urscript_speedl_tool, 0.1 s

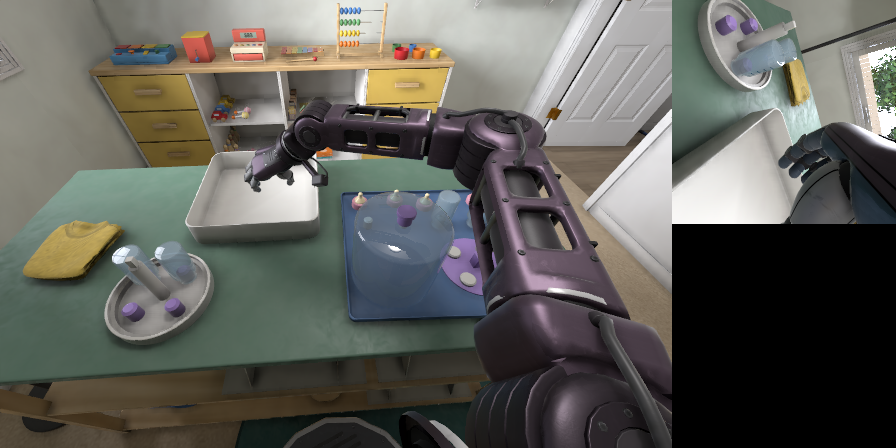R -138 374 466, -8 88 47, -98 2 -21, 57, tips 12 5 105, 18 74 106, 3 74 105, -11 74 102, -23 76 92. Base. Head -24 47. Camera 546, 0 73 68, 100 0 0

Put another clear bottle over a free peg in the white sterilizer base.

speedl(in_tool([-0.032, -0.228, 0.026, 0.09, -0.15, 0.15]), a=5)
rq_move(75)
set_thumb([0.000, 0.000, 0.000])
set_index([0.000, 0.000, 0.000])
set_middle([0.000, 0.000, 0.000])
set_ring([0.000, 0.000, 0.000])
set_little([0.000, 0.000, 0.000])
set_base([0.000, 0.000, 0.00])
set_head([0.00, 0.00])
